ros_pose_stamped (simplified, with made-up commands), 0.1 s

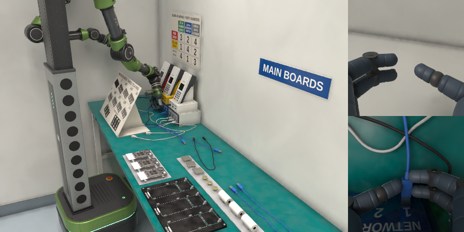R 445 -74 817, -3 9 -100, -2 100 9, 8, tips 0 -12 129, 12 11 131, -12 13 131. L 390 231 1262, 98 3 19, 19 1 -98, 21, tips 0 19 129, 12 -19 130, -12 -18 131. Base. Camera -471 -1793 1557, 48 79 -38, 85 -52 0
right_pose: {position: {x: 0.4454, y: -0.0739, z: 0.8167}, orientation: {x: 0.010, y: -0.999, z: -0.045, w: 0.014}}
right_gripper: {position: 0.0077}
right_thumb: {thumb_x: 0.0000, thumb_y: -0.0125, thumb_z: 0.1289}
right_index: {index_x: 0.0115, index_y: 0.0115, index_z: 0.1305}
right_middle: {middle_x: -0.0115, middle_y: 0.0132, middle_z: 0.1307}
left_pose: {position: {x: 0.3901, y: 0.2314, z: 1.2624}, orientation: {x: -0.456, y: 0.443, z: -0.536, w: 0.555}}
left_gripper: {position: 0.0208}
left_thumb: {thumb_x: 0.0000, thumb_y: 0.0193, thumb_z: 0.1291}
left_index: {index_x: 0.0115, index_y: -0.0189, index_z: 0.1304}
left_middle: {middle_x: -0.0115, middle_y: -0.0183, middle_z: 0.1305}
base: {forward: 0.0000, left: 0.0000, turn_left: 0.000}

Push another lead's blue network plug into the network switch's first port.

right_pose: {position: {x: 0.4480, y: -0.0740, z: 0.8171}, orientation: {x: 0.010, y: -0.999, z: -0.046, w: 0.018}}
right_gripper: {position: 0.0000}
right_thumb: {thumb_x: 0.0000, thumb_y: -0.0093, thumb_z: 0.1268}
right_index: {index_x: 0.0115, index_y: 0.0084, index_z: 0.1285}
right_middle: {middle_x: -0.0115, middle_y: 0.0100, middle_z: 0.1295}
left_pose: {position: {x: 0.3907, y: 0.2312, z: 1.2622}, orientation: {x: -0.456, y: 0.444, z: -0.536, w: 0.555}}
left_gripper: {position: 0.0212}
left_thumb: {thumb_x: 0.0000, thumb_y: 0.0198, thumb_z: 0.1284}
left_index: {index_x: 0.0115, index_y: -0.0189, index_z: 0.1303}
left_middle: {middle_x: -0.0115, middle_y: -0.0191, middle_z: 0.1306}
base: {forward: 0.0001, left: -0.0002, turn_left: 0.000}
